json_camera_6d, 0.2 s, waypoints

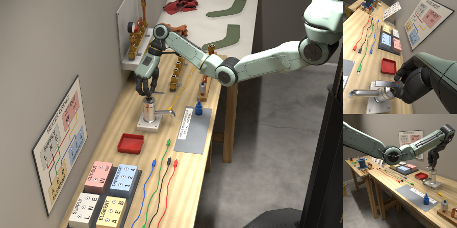R -98 -102 2225, 1 79 61, -63 48 -61, 19, tips 20 37 148, 31 73 150, 8 77 150, -13 52 68. Base. Camera 1471, -1 -79 -61
{"arm": {"position": [-0.098, -0.102, 2.225], "rotation": [0.780, 0.378, -0.499, -0.626, 0.483, -0.613], "gripper": 0.019, "thumb": [0.020, 0.037, 0.148], "index": [0.031, 0.073, 0.150], "middle": [0.008, 0.077, 0.150], "ring": [-0.013, 0.052, 0.068]}, "base": [0.000, 0.000, 0.000]}

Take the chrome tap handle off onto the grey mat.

{"arm": {"position": [-0.098, -0.106, 2.222], "rotation": [0.780, 0.376, -0.500, -0.626, 0.484, -0.612], "gripper": 0.004, "thumb": [0.023, 0.071, 0.134], "index": [0.028, 0.054, 0.143], "middle": [0.007, 0.059, 0.142], "ring": [-0.013, 0.052, 0.068]}, "base": [0.000, 0.000, 0.000]}
